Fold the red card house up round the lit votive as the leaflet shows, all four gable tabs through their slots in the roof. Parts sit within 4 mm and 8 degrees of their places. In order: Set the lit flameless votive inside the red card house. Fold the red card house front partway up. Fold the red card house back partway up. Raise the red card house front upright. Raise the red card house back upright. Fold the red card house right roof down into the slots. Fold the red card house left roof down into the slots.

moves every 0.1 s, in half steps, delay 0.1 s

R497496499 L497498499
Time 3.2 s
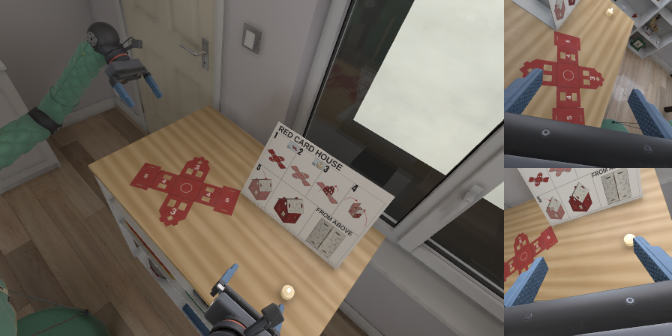C549 R523644300536558573580521444110e485679154 L437639434562559448455472415110e319700466

R497494499 L497494499
R497484499e509496511 L496484500e506490499
R496470500e508480509 L496472500e503476498
R496456500e508468509 L496458500e503464498
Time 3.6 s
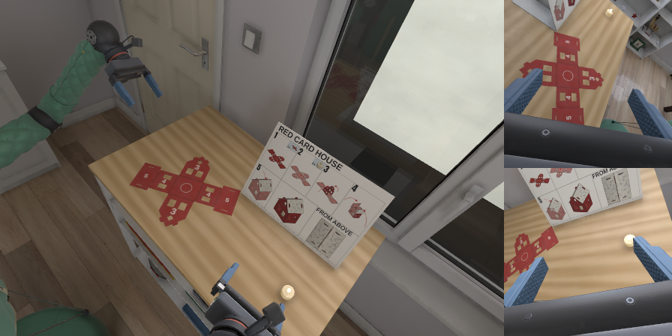C549 R524642300535558573580521444110e485678154 L437637434562559448455472415110e320699466

R496448500e511466514 L496448500e508456498
R497444499e513466518 L496444500e511452498
R497446499e512466516 L498448501e509454499
R497452499e510466513 L498454501e506460499
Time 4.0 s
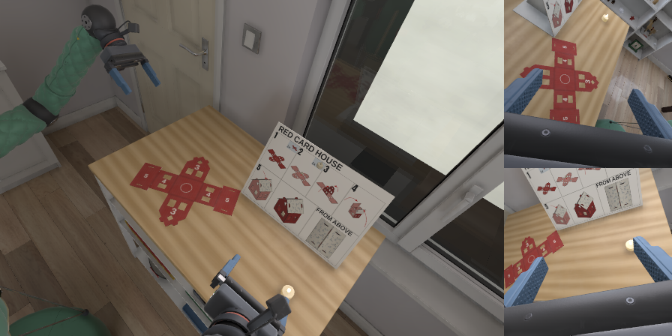C549 R523632300536558573580521444110e486669155 L437626434562559448455472415110e320689466

R498454501e509468511 L497454499e506460499
R497456499e509468511 L496456500e506462499
R496460500e509470511 L496460500e506466499
R496462500e509474511 L496464500e506470499
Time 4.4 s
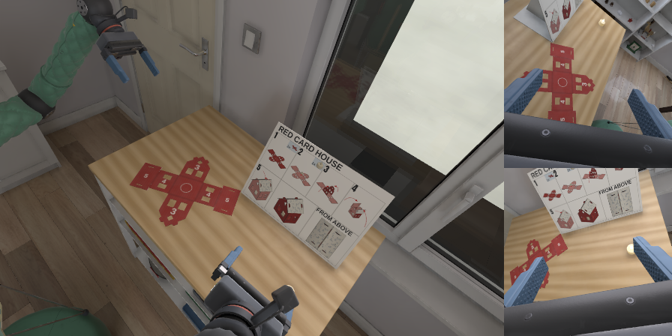C549 R523622300535558573580521444110e486657155 L437616434562559448455472415110e320678466

R497464499e510476513 L497464499e506470499
R497464499e507478512 L498466501e506470499
R497462499e507474512 L497462502e505468497
R496456500e509468511 L496458500e505464497
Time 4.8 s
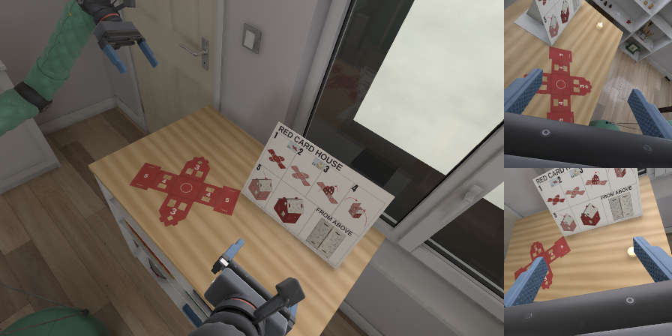C549 R523615300536558573580521444110e486652155 L437610434562559448455472415110e320672466

R496456500e509464511 L495456499e506462499
R496462500e508470509 L496464500e506468499
R497474499e503476505 L498476501e502476496
Re504490507 L498488501
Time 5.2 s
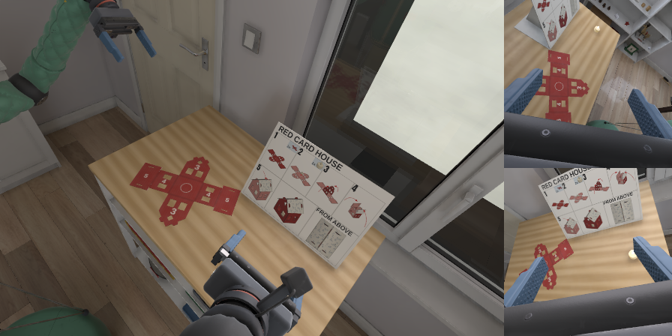C549 R523607300536558573580521444110e486643155 L437602434562559448455472415110e320664466

hold
L496500500
hold
hold
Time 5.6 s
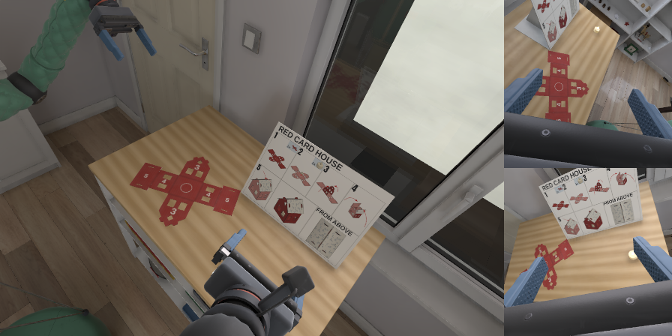C549 R523607300536558573580521444110e485641154 L437601434562559448455472415110e319663466

R498508501498502501500 L495508496501496502500
R505522504497504502496 L494522490503492505500
R512542509493506504500 L492540484505488509500
R518560510488510507500 L494554478504484511500
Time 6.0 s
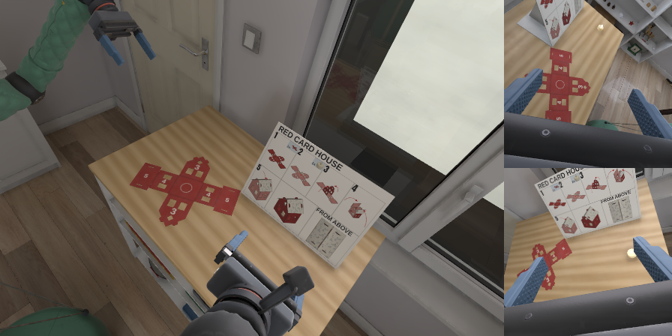C549 R525611300536560571579521442106e485641154 L437605432562561451459472413110e318663466

R523580514484514508496 L491574470508478516500
R527592519484514508500 L488586465510472520500
R529600518483516510496 L486592462510470520500
R529600518483516510500 L488592461510472520500
